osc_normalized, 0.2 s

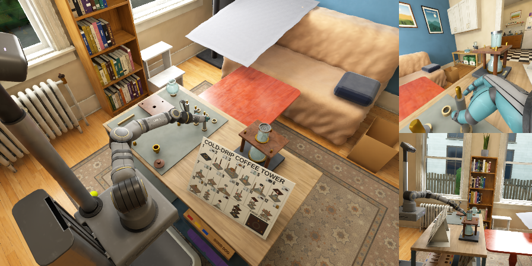R 655 218 121, 74 27 -62, 34 -94 0, 25, tips 13 14 104, 13 65 105, 5 37 62. Base. Camera -29 -431 1063, 46 47 -75, 70 -71 -1

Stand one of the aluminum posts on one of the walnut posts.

[0.000, 0.000, 0.000, 0.000, 0.000, 0.000, 0.56, -0.001, 0.031, -0.001, 0.001, -0.032, 0.000, 0.000, 0.000, 0.000, 0.000, 0.000, 0.000]
